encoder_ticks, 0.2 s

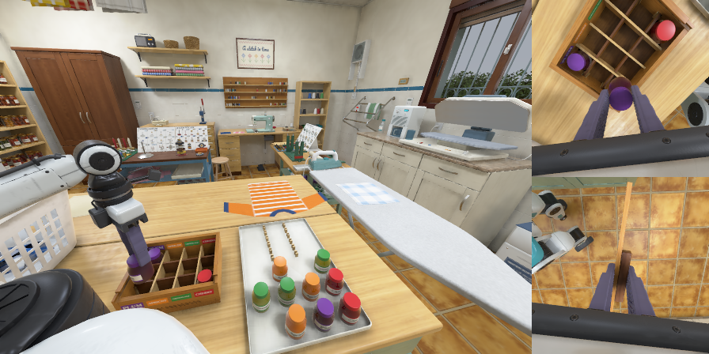R joints 147 64 -118 117 121 -102 4, 338 -300 297, 0 -1 -100, 73 -69 0, 19. L joints 93 135 -76 128 99 -104 7, 132 522 176, 1 -1 -100, 23 -97 1, 38. Torso joints 390. Base. Head 46 25. Camera 134 66 543, 64 65 -42, 72 -70 0
3726,2778,701,3385,3430,893,2089,19,3104,3584,1188,3506,3176,866,2133,38,390,0,0,2048,2568,2328

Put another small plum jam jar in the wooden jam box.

3725,2779,700,3384,3430,893,2089,0,3077,3617,1194,3494,3175,884,2070,29,390,0,0,2048,2566,2329
